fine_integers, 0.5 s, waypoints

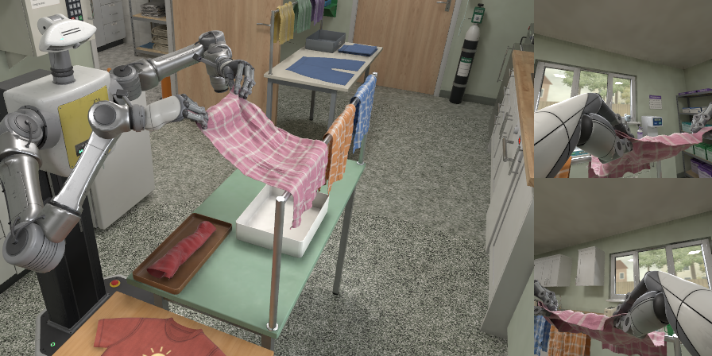R 607 -99 1372, 41 76 -51, 77 1 64, 0, tips 18 46 134, 25 55 136, 5 51 136, -12 52 131. L 609 107 1372, 41 -76 -50, -77 1 -64, 0, tips 17 -44 134, 26 -54 136, 7 -54 137, -12 -51 131. Base. Camera 1170 -1041 1847, -32 80 -51, 92 39 4
60733,-9899,137151,-15107,-21469,-14923,0,1775,4583,13418,2468,5521,13602,536,5131,13568,-1165,5152,13141,60890,10725,137165,15200,-21423,15003,0,1745,-4382,13392,2605,-5355,13552,720,-5431,13703,-1154,-5141,13148,0,0,0

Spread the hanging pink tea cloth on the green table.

60699,-9902,137158,-15112,-21459,-14919,1,2065,7336,12044,2053,3617,12775,541,4296,13048,-1166,5222,13140,60858,10733,137176,15204,-21418,15001,0,2066,-7112,12106,2043,-3683,12764,561,-4246,13050,-1154,-5202,13140,-5597,5,0
